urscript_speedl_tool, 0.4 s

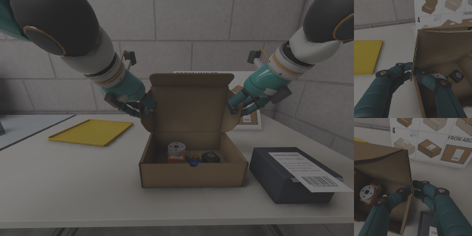R 166 107 349, -16 74 66, 96 -3 27, 0, tips 0 -8 144, 12 5 145, -12 6 146. L -92 108 344, 16 67 72, 97 4 -24, 0, tips 0 6 145, 12 -6 146, -12 -8 147. Base. Camera 274, 0 35 94, 100 0 0

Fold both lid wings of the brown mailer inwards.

speedl(in_tool([-0.021, -0.038, -0.002, -0.39, 0.23, 0.52]), a=5) # right
rq_move(254) # right
set_thumb([0.000, 0.000, 0.000]) # right
set_index([0.000, 0.000, 0.000]) # right
set_middle([0.000, 0.000, 0.000]) # right
speedl(in_tool([-0.021, 0.037, -0.006, 0.44, 0.23, -0.48]), a=5) # left
rq_move(255) # left
set_thumb([0.000, 0.000, 0.000]) # left
set_index([0.000, 0.000, 0.000]) # left
set_middle([0.000, 0.000, 0.000]) # left
set_base([0.000, 0.000, 0.000])
